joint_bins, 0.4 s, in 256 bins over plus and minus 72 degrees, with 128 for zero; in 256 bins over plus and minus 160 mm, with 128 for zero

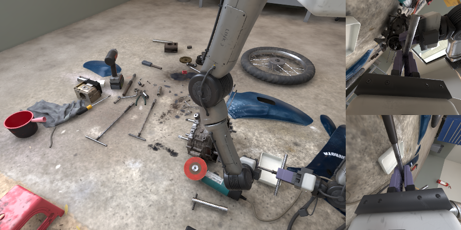R joints -2 17 -58 52 79 -70 -67, 35 -105 140, -72 49 -49, -55 3 84, 9. L joints -8 -2 -21 41 -105 77 -22, 78 -15 165, -43 -87 -25, 39 -42 82, 10. Torso joints 11. Base. Camera 541 -349 839, -73 -11 -68, -16 99 0

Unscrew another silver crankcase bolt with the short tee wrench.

128 128 128 129 128 128 128 0 127 126 135 127 122 131 215 0 127 128 128 128
